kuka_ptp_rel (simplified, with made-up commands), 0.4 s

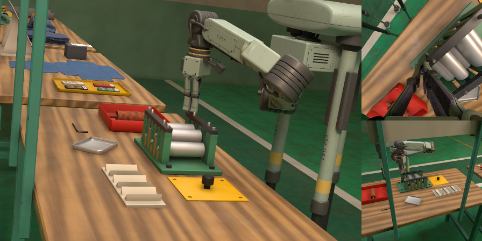R joints -65 103 57 136 57 102 151, 496 -34 133, 0 -1 -100, 76 65 0, 5. Torso joints 618. Base. Camera 1219 1562 474, -39 -90 -22, -92 37 13

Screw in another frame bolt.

PTP_REL {A1 -4.71, A2 8.00, A3 2.43, A4 0.07, A5 -2.77, A6 -7.52, A7 -28.83}
GRIP(14.0)
